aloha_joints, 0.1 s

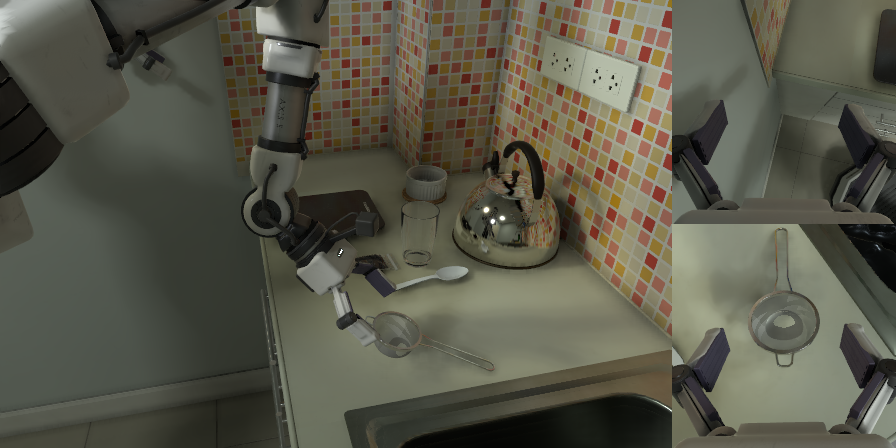R joints 109 2 126 59 54 -159, 416 -408 58, 19 -70 -69, -96 -27 1, 96. L joints 138 19 109 109 -21 24, 657 263 267, 64 -38 -67, -55 -83 -4, 96. Torso joints 765. Camera -71 -660 537, 71 48 -51, 55 -84 -2
[2.407, 0.327, 1.897, 1.905, -0.372, 0.426, 1.00, 1.895, 0.039, 2.207, 1.032, 0.949, -2.781, 1.00, 0.765]

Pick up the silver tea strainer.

[2.408, 0.327, 1.898, 1.907, -0.371, 0.423, 1.00, 1.843, 0.100, 2.153, 0.988, 0.977, -2.800, 1.00, 0.765]
